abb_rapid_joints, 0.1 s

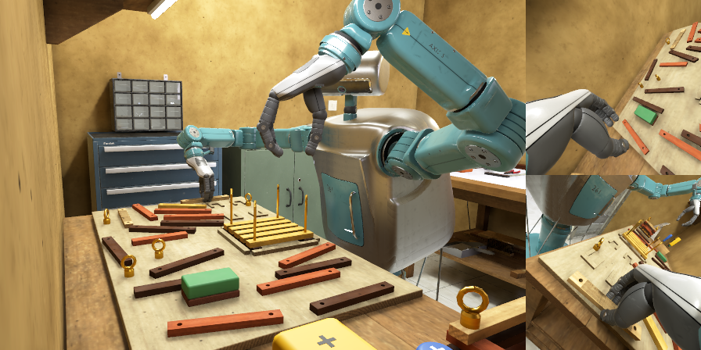R joints 99 65 -79 92 122 -83 -74, 508 -304 31, 0 0 -100, -17 99 0, 19, tips 15 29 125, 22 63 126, 4 63 126. L joints 145 73 -88 90 98 -90 7, 532 425 277, 0 0 -100, -97 24 0, 36, tips 15 -21 124, 21 -72 125, 4 -72 125. Torso joints 133. Base. Camera 788 960 338, -35 -92 -18, -93 36 1
T_ROB_R: MoveAbsJ [99.0,65.3,-78.7,92.3,122.0,-82.9,-74.3], vmax, fine, tool0;
T_ROB_R: g_MoveTo 19.0;
T_ROB_R: Set_thumb [15.0,29.3,124.8];
T_ROB_R: Set_index [21.5,63.3,125.9];
T_ROB_R: Set_middle [4.1,63.4,125.8];
T_ROB_L: MoveAbsJ [145.0,72.8,-88.3,90.4,98.1,-90.3,6.6], vmax, fine, tool0;
T_ROB_L: g_MoveTo 36.1;
T_ROB_L: Set_thumb [14.9,-21.1,124.3];
T_ROB_L: Set_index [21.1,-72.4,125.3];
T_ROB_L: Set_middle [4.2,-72.1,125.2];
Set_torso [132.8];
Set_base [0.0,0.0,0.0];

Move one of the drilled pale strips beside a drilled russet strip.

T_ROB_R: MoveAbsJ [98.8,65.3,-78.7,92.3,121.9,-82.8,-74.3], vmax, fine, tool0;
T_ROB_R: g_MoveTo 3.9;
T_ROB_R: Set_thumb [16.0,38.1,121.6];
T_ROB_R: Set_index [20.5,58.8,123.3];
T_ROB_R: Set_middle [4.2,62.5,124.2];
T_ROB_L: g_MoveTo 35.7;
T_ROB_L: Set_thumb [14.6,-21.2,124.4];
T_ROB_L: Set_index [21.0,-71.7,125.4];
T_ROB_L: Set_middle [4.2,-71.9,125.1];
Set_base [0.0,0.2,0.0];
